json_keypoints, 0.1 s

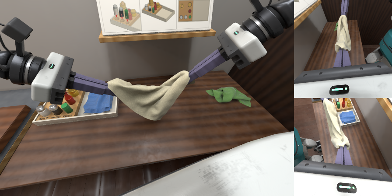R 367 -245 1081, 29 50 -82, 83 -56 -5, 2. L 399 -6 1068, -3 -82 -57, -100 3 0, 2. Base. Head -19 49. Camera 144 -25 1302, 62 -21 -75, -32 -95 0
{"right": {"points": [331.9, -304.5, 1178.9, 357.5, -238.6, 1081.3, 375.8, -250.9, 1080.3]}, "left": {"points": [403.0, 92.5, 1136.3, 388.3, -5.5, 1067.7, 410.6, -6.2, 1067.7]}, "base": [0.0, 0.0, 0.000], "head": [-0.329, 0.850]}

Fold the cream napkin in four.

{"right": {"points": [332.1, -304.7, 1179.1, 358.4, -239.2, 1081.5, 375.2, -250.5, 1080.5]}, "left": {"points": [403.1, 92.8, 1136.3, 387.0, -5.1, 1067.7, 412.1, -6.0, 1067.6]}, "base": [0.1, 0.1, 0.000], "head": [-0.327, 0.850]}
